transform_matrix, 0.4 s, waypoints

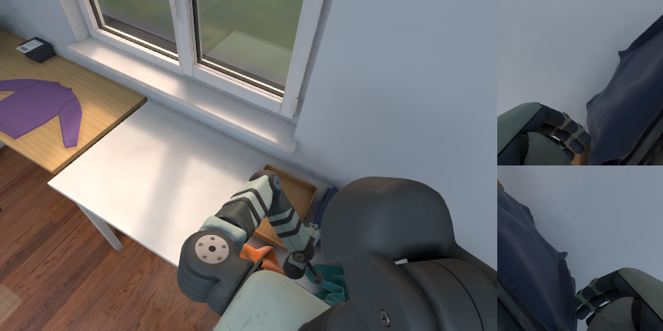R 478 -166 69, 50 4 -87, 86 14 49, 23, tips 13 21 105, 18 57 105, 3 57 105, -11 58 102. L 458 68 69, 50 5 -87, -87 0 -50, 33, tips 11 -12 105, 17 -58 105, 3 -58 106, -11 -58 103. Base. Camera -44 87 1028, 53 29 -80, 55 -83 7
right matrix: -0.139 0.858 0.495 0.478 0.990 0.139 0.036 -0.166 -0.038 0.495 -0.868 0.069; gripper: 0.023; thumb: 0.013 0.021 0.105; index: 0.018 0.057 0.105; middle: 0.003 0.057 0.105; ring: -0.011 0.058 0.102
left matrix: 0.023 -0.868 0.496 0.458 -0.999 0.004 0.053 0.068 -0.049 -0.496 -0.867 0.069; gripper: 0.033; thumb: 0.011 -0.012 0.105; index: 0.017 -0.058 0.105; middle: 0.003 -0.058 0.106; ring: -0.011 -0.058 0.103
base: 0.000 0.000 0.000

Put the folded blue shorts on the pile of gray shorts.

right matrix: -0.139 0.857 0.495 0.464 0.989 0.140 0.036 -0.167 -0.039 0.495 -0.868 0.095; gripper: 0.047; thumb: 0.013 0.008 0.105; index: 0.018 0.071 0.105; middle: 0.003 0.071 0.105; ring: -0.011 0.071 0.102
left matrix: 0.022 -0.867 0.497 0.445 -0.999 0.004 0.053 0.067 -0.048 -0.498 -0.866 0.094; gripper: 0.051; thumb: 0.012 -0.006 0.105; index: 0.017 -0.072 0.105; middle: 0.003 -0.072 0.106; ring: -0.011 -0.072 0.103
